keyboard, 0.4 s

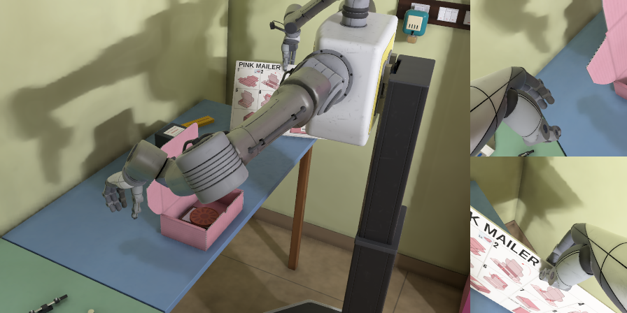R 242 800 2119, -4 91 -40, 9 40 91, 0, tips 17 43 134, 19 56 135, 7 56 136, -11 56 130. L -256 837 1133, 0 100 0, 75 0 -67, 40, tips 14 -22 134, 25 -79 136, 6 -79 135, -11 -80 131. Base. Camera 1051, 2 51 86, 100 -3 0

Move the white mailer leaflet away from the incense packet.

R> thumb -1 -1 -1 index 0 -2 -1
